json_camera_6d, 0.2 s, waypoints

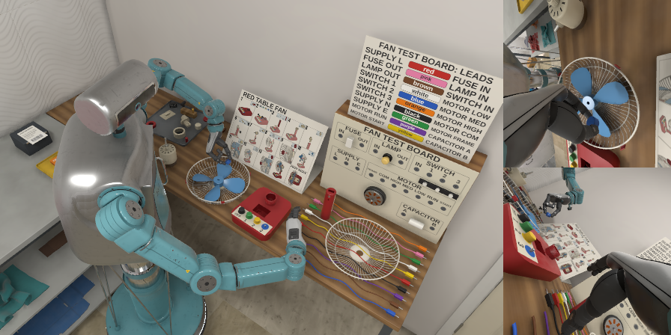R 163 213 1467, 29 4 96, -9 -99 7, 96, tips 15 -12 123, 21 106 124, 4 106 125. L -103 -33 1680, 64 68 35, 76 -64 -13, 7, tips 15 -33 124, 16 -64 125, 7 -45 63. Base. Camera 1281, 2 -70 -71
{"right": {"position": [0.163, 0.213, 1.467], "rotation": [-0.954, 0.109, 0.280, -0.092, -0.993, 0.070], "gripper": 0.096, "thumb": [0.015, -0.012, 0.123], "index": [0.021, 0.106, 0.124], "middle": [0.004, 0.106, 0.125]}, "left": {"position": [-0.103, -0.033, 1.680], "rotation": [-0.135, -0.350, 0.927, 0.758, -0.639, -0.131], "gripper": 0.007, "thumb": [0.015, -0.033, 0.124], "index": [0.016, -0.064, 0.125], "middle": [0.007, -0.045, 0.063]}, "base": [0.000, 0.000, 0.000]}

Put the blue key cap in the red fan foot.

{"right": {"position": [0.163, 0.213, 1.467], "rotation": [-0.954, 0.109, 0.280, -0.093, -0.993, 0.070], "gripper": 0.096, "thumb": [0.015, -0.012, 0.123], "index": [0.021, 0.106, 0.124], "middle": [0.004, 0.106, 0.125]}, "left": {"position": [-0.098, -0.029, 1.676], "rotation": [-0.095, -0.356, 0.930, 0.760, -0.629, -0.163], "gripper": 0.000, "thumb": [0.016, -0.043, 0.121], "index": [0.017, -0.054, 0.122], "middle": [0.007, -0.045, 0.063]}, "base": [0.000, 0.000, 0.000]}
